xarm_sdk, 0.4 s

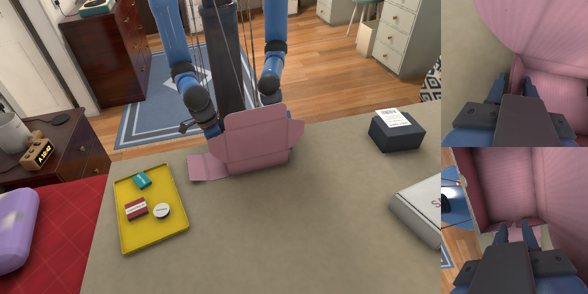R 529 -98 83, 0 21 -98, 100 6 1, 32. L 537 108 47, 65 3 -76, 6 -100 2, 40. Base. Camera 1227 -101 716, -75 0 -66, 12 98 -14
right.set_servo_cartesian([529.3, -98.4, 83.2, 179.4, -12.3, 93.6])
right.set_gripper_position(287)
left.set_servo_cartesian([537.0, 107.5, 46.9, 178.8, -40.7, 4.4])
left.set_gripper_position(366)
base.move(0.0, 0.0, 0.0)

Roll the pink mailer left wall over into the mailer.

right.set_servo_cartesian([533.8, -98.2, 66.0, 180.0, -12.0, 93.1])
right.set_gripper_position(314)
left.set_servo_cartesian([540.8, 111.5, 40.4, 179.2, -40.5, 4.1])
left.set_gripper_position(6)
